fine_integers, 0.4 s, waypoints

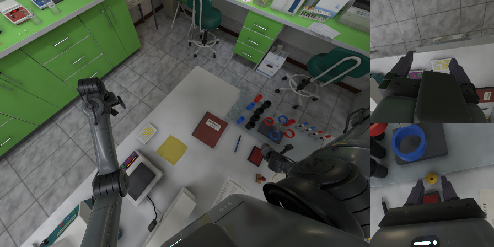R 66 -541 42, 22 -58 -79, -93 -36 0, 45. L 662 145 228, 14 10 -98, 4 -99 -10, 94. Camera 208 -28 814, 31 -18 -93, -50 -86 0
6572,-54060,4163,21942,-15118,7615,4454,66249,14532,22791,-30325,-478,-2141,9400

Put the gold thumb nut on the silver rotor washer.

7136,-55029,2696,22200,-15088,7364,4454,66240,14547,22795,-30325,-479,-2140,9400
